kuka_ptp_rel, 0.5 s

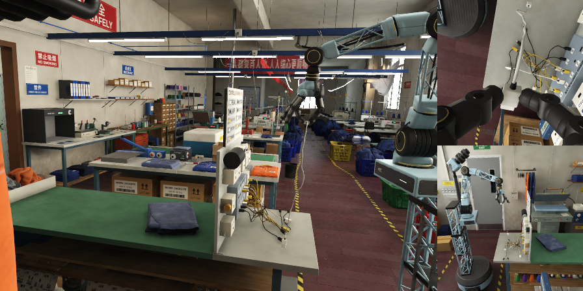R joints -86 20 -102 115 13 67 -20, 534 -41 613, 1 -14 -99, 100 0 1, 17, tips 0 -20 176, 30 95 176, 0 20 177, -30 107 171. Torso joints 709. Base. Camera 876 1412 702, 4 -99 -15, -100 -5 3

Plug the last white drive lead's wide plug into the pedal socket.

PTP_REL {A1 -1.06, A2 -5.20, A3 -5.66, A4 0.93, A5 0.71, A6 1.01, A7 -4.86}
GRIP(1.9)
SET_middle({middle_x 0.0, middle_y 0.8, middle_z 1.3})
